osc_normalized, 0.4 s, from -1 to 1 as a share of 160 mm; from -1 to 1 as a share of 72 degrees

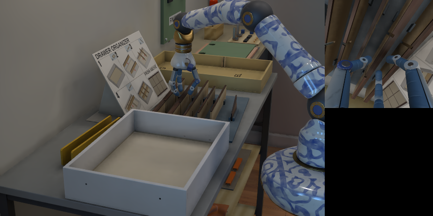R 496 -386 88, 0 0 -100, 98 -17 1, 39, tips 0 -27 147, 24 14 146, -24 14 147. Camera 368 1355 696, 11 -93 -36, -99 -12 0

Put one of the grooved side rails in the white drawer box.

[0.005, -0.007, -0.137, 0.004, 0.000, 0.007, 0.65, 0.000, 0.057, 0.000, -0.044, -0.025, 0.000, 0.051, -0.031, 0.000]
